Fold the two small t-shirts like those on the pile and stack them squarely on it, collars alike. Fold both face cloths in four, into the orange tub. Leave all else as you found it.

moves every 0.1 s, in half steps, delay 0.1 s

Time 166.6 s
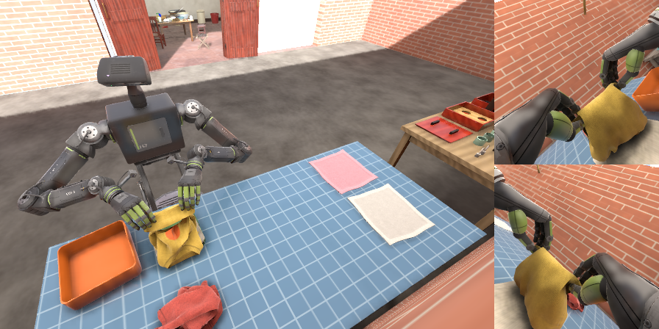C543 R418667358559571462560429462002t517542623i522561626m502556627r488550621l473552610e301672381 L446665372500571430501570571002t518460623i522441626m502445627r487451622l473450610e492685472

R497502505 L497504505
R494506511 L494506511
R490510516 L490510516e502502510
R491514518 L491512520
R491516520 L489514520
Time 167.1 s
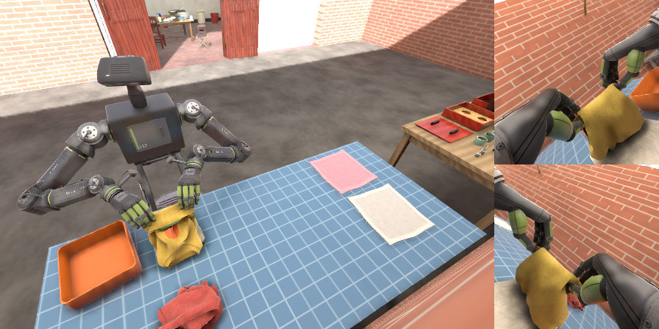C543 R416669360559571462560429462002t517542623i522561626m502556627r488550621l473552610e299673383 L444667375500571429500571571002t518460623i522441626m502445627r487451622l473450610e492686475

R489516520 L489516520
R487518520 L487518520
R489520520 L489520520
R489520520 L489522520
R491522520 L491524520
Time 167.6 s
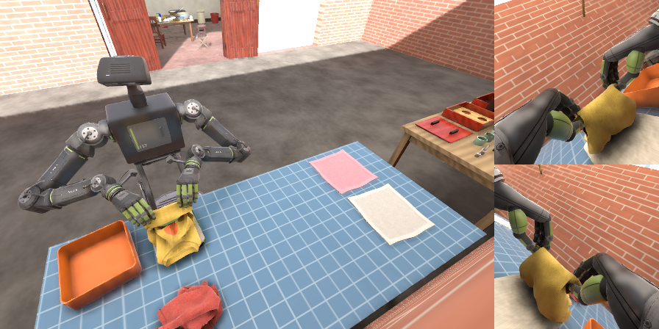C543 R413673366560571462560429462002t517542623i522561626m502556627r488550621l473552610e296676386 L441671380500571429500571571002t518460623i522441626m502445627r487451622l473450610e491690479

R491526518 L491524518
R491526518 L490526516
R492526515 L490526516
R492526513 L492526515
R492526513 L494526513498500502500
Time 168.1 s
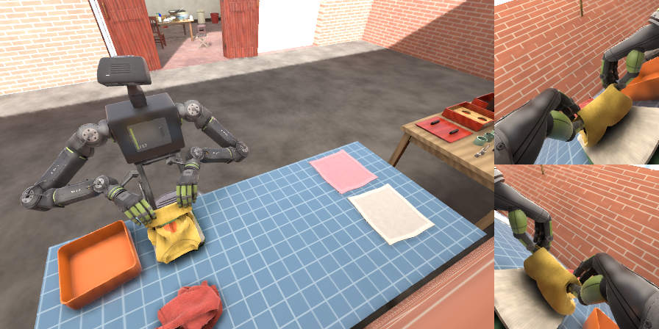C543 R411680370560571462560429462002t517542623i522561626m502556627r488550621l473552610e293679391 L438678384500571429500571571002t518460623i522441626m502445627r487451622l473450610e489695484

R494528513 L494526513
R496528511 L494526513500500500500
R495526509 L493526509
R495524509 L495526507
R497522507e493506509 L497524507
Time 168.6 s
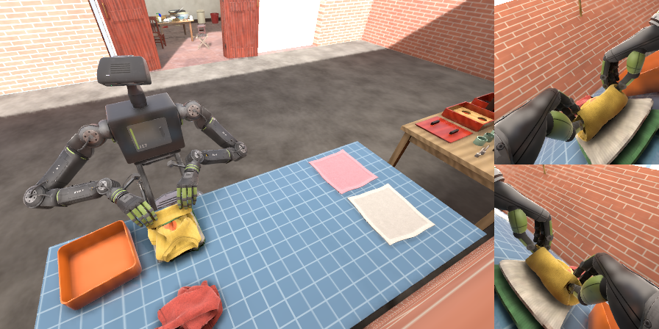C543 R409687373560571462560429462002t517542623i522561626m502556627r488550621l473552610e290683395 L437685387500570429500571570002t518460623i522441626m502445627r487451622l473450610e486699490

R499518504e497504505 L499518506
Re498502502
L500504500
R500504500 L500502500
hold
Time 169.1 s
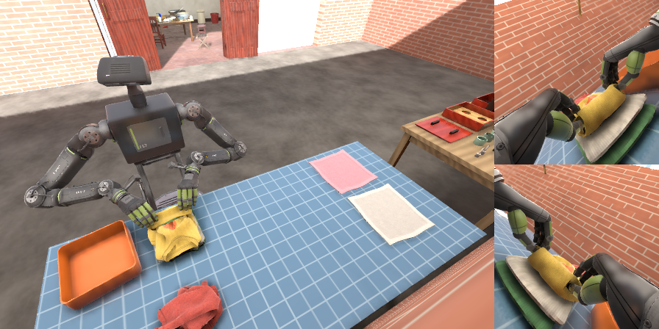C543 R409689373560571462560429462002t517542623i522561626m502556627r488550621l473552610e290683396 L437687388500570429500571570002t518460623i522441626m502445627r487451622l473450610e485700492

hold
hold
hold
L502504498
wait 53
R503502504502500502500 L503502506504500499500
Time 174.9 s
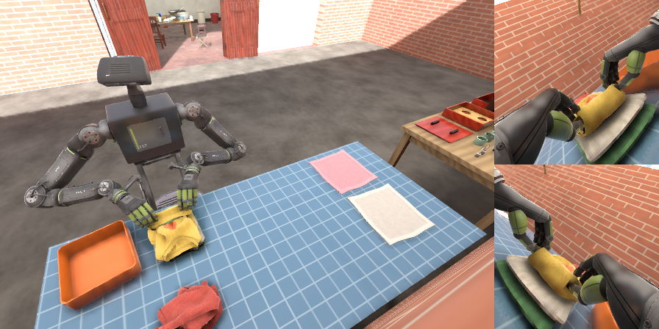C543 R409689373560571462560429462002t517542623i522561626m502556627r488550621l473552610e290683396 L437687388500570429500571570002t518460623i522441626m502445627r487451622l473450610e485700492

R503504508503500504500 L504502512506500499500
R504506512503500506500 L502502514506500499500
R504504512505500505500 L502502512506500499500
hold
R500504502500500502500 L502502502502500500500
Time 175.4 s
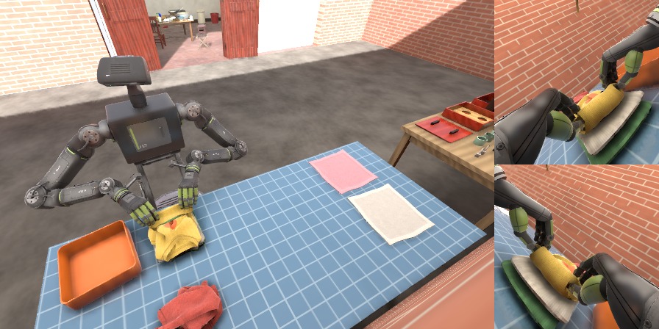C543 R410689376557574464562433460002t517542623i522561626m502556627r488550621l473552610e291683394 L437687390500574432500568574002t518460623i522441626m502445627r487451622l473450610e487698492

R500504502
hold
hold
hold
R500502500502500502500 L500500502502500500500t501472487m502512494l500499500
Rt500515493i499490496m502495496r499507501l498506501 Lt500483492i498511495m502504496r499494501l499494501
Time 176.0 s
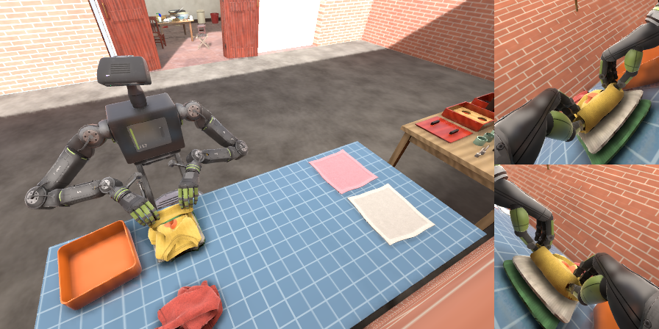C543 R409690376556575464563433460002t517542623i522561626m502556627r488550621l473552610e292683394 L437687390500574433501567574002t518460624i522441626m503445627r487451622l473450610e488697492

R500500500t498492500i499504499m502511499r499517501l497516501 L502500502502500502500t498505499i499495499m501490498r499483501l498482501e509490494
R500500500500500502500t498477502i499514500m501518499r500521501l499521500 L502500500504500501500t497521501i499484499m501485499r499475500l499475500e509492494
R500500500503500504500t498474502i500516500m501515499r501520499 Lt497525501i500482499m500481499r500480500l501480499e505494493
Rt499480501i500515500m501512499l501509499 L500500500502500500500t498520501i500486500m500486500r501491499l501491499
R500500500500500502500t499492500i500505500r500506499l502507499 L500500502502500500500t500508500i500495500m500493500r501494499l501494499
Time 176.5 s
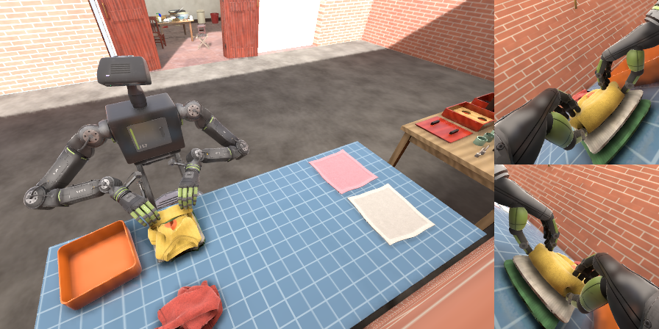C543 R409689376555576466564435459041t515520624i521577625m504574625r488575622l471574610e292682393 L437687390500576435500565576044t515483624i521423625m504425625r487426622l472424610e489696490

R500500498500500502500i499500500m500503500l501505499 L500500502504500499500t500501500
R500500498503500504500i500498500 Li500501500
Rt500497500 L500500500502502502500r500499500
L500500500502502502500
R500500500500500502500t500498500 L502500500502500500500
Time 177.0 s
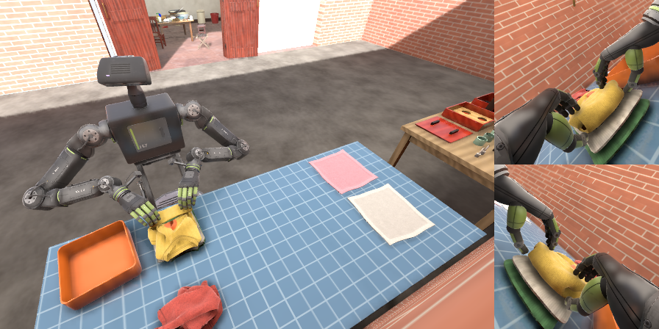C543 R409689375553578467565437458046t515517624i521577625m504577625r487577621l472579609e292681392 L438687391499578437501563578046t515484624i521423625m504423625r487422622l472421609e490695489

R500500500503500504500 L502500500504500499500
hold
Rt500501500
hold
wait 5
R500494500503500504500t500487500i500512500m500512500r500512500l500512500 L502494502504498501500t500512500i500488500m500488500r500488500l500488499
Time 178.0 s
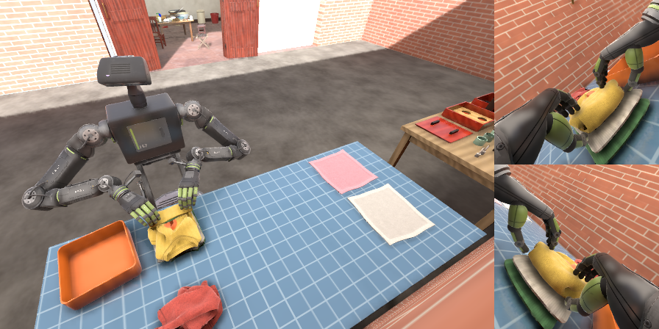C543 R409689375552579467566439458046t515517624i521577625m504577625r487577621l472579609e293680391 L438687391499579438501562579046t515484624i521423625m504423625r487422622l472421609e490694488

R498484498506500509500t500478500i500521500m500520501r500521500l500520496 L502486502510498500500t500522500i500479500m500481500r500481500l500480496
R495480497506500511500t500479500m500519500r500519500 L502480500512500500500m500481500
R495480497506498511500t500488499i500510499r500511500 L502480500514500500500i500489500r500489500
R497482496508498511500t500497500i500503500r500504500 L502482500514500500500
R497482496508500513500 L502484500516500499500i500499500m500498500r500497500
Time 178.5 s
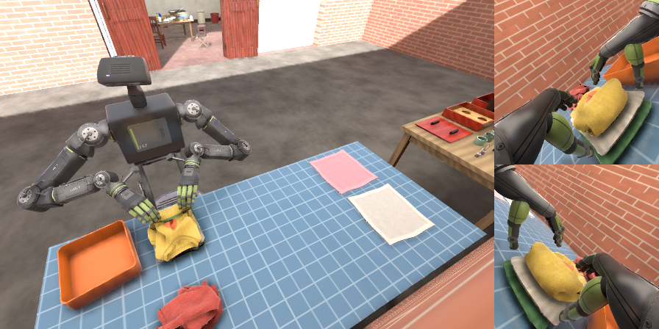C543 R408684375545585473572448455090t515494624i521599625m504598625r487599622l472598606e295674386 L438682391499585448500552585090t515506624i521400626m504402626r487401622l473401605e492689480

R500484498509500515500m500501500 L504486499516500499500
R502486500509500515500 L504486499516500499500
R502488500509500515500 L502488498518498499500
R502488498511500514500 L502488498518500499500
R502488498511500514500e525474478 L502488498518500499500
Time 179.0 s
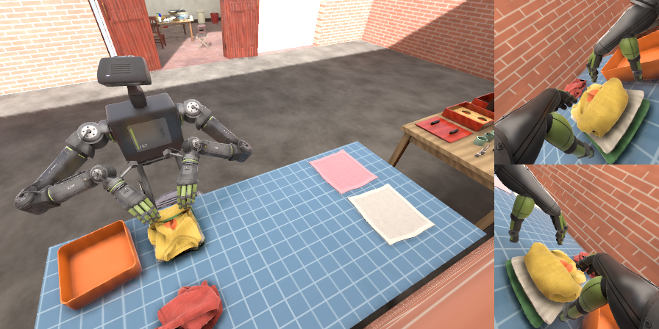C543 R408681374532593480579462451090t515494625i521599626m504599625r487600622l472598606e302669380 L439678391500593462500538593090t515506624i521401625m504401626r487400622l473401605e493682470

R502488498509500515500 L504490497518500501500
R502488498509500515500 L501490496518500501500
R502490498511500514500 L502490498516500499500
R502492498509500515500 L502492498516500499500
R502494498508500513500 L501496496516500499500
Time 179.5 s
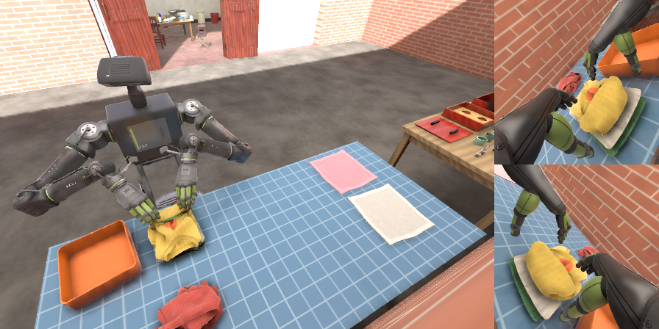C543 R408678374518598488583478448090t515494625i521599626m504599625r487600622l472598606e309664375 L439676391500598478500522598090t515506624i521401625m504401626r487400622l473401605e492676462

R504496499508500513500 L501498496514500500500
R504498497508500513500 L502498498514500500500
R504498497506500511500 L502498498512500500500
R502500500505500507500 L500498498510500500500
R500500502503500504500 L500500500506500499500
